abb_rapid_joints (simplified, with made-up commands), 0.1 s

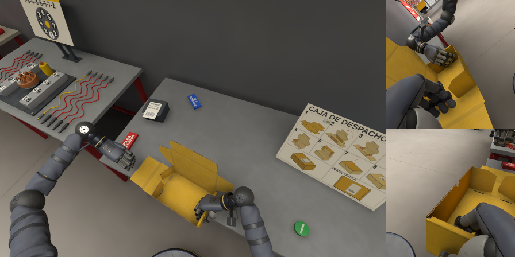R joints 41 21 -45 86 93 -92 -36, 410 -26 831, -50 7 -86, -4 99 11, 6, tips 16 37 124, 21 58 125, 4 56 124, -12 58 121, -27 58 109. L joints 36 67 -26 84 121 -95 -83, 445 371 929, -2 -24 -97, 8 97 -24, 41, tips 15 -19 124, 21 -75 125, 4 -75 125, -13 -75 122, -28 -77 109. Torso joints 654. Base. Camera 315 -111 1702, 46 31 -83, 45 -89 -8
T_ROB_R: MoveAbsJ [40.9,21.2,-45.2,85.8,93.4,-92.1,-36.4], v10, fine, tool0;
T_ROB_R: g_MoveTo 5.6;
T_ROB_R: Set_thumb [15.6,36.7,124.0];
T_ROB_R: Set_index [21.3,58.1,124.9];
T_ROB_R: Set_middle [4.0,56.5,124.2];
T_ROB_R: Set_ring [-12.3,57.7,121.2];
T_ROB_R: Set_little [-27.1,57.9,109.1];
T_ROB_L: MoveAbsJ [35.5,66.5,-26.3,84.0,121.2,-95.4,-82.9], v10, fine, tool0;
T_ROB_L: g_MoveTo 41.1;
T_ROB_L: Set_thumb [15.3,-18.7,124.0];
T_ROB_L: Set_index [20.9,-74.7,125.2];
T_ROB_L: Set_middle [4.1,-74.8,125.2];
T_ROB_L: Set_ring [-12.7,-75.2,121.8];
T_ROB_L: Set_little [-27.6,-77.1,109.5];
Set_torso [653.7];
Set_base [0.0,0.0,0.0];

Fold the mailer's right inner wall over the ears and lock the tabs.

T_ROB_R: MoveAbsJ [40.1,21.3,-44.9,84.6,94.6,-92.5,-35.5], v50, fine, tool0;
T_ROB_R: g_MoveTo 0.0;
T_ROB_R: Set_thumb [16.1,45.2,121.4];
T_ROB_R: Set_index [21.0,53.5,123.5];
T_ROB_R: Set_middle [4.0,56.8,124.5];
T_ROB_R: Set_ring [-12.1,57.2,121.0];
T_ROB_R: Set_little [-27.0,57.7,109.0];
T_ROB_L: MoveAbsJ [35.8,66.4,-26.4,84.0,121.1,-95.6,-82.6], v20, fine, tool0;
T_ROB_L: g_MoveTo 41.3;
T_ROB_L: Set_thumb [15.4,-18.6,124.0];
T_ROB_L: Set_index [20.9,-74.9,125.2];
T_ROB_L: Set_middle [4.1,-74.7,125.2];
T_ROB_L: Set_ring [-12.6,-75.9,121.7];
T_ROB_L: Set_little [-27.5,-76.9,109.4];
Set_base [0.1,0.0,0.0];
